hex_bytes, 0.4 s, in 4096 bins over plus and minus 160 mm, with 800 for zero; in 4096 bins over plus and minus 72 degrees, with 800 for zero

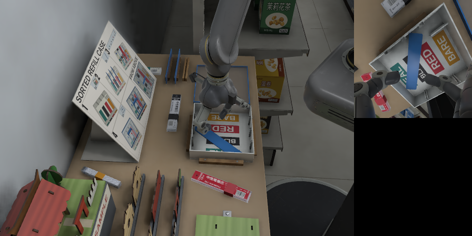R 87 808 768, 0 100 -1, 71 0 70, 47, tips 0 -37 160, 30 119 162, 0 33 160, -30 121 160. Base. Camera 894, -3 71 70, 100 4 0

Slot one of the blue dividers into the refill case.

80380085A800800800B208008008008008038068008008008008057F9800800800
